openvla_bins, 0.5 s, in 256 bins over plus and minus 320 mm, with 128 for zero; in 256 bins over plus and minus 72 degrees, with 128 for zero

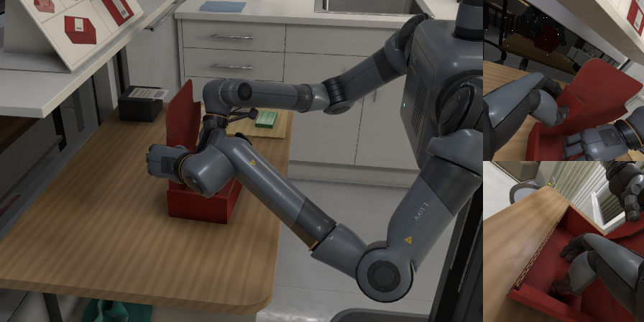R -66 51 1264, -1 85 52, -26 50 -82, 53, tips 17 12 124, 27 81 124, 6 82 124, -16 81 121. L -149 -18 1111, 8 -10 99, 100 5 -8, 4, tips 17 -43 118, 25 -62 123, 6 -66 123, -14 -67 121. Base. Camera 1487, 1 -86 -51

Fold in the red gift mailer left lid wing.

128 128 128 128 128 128 148 128 128 128 128 128 128 128 128 128 128 128 128 127 126 131 128 131 130 0 128 124 126 128 132 127 128 131 127 128 130 128 128 128 128
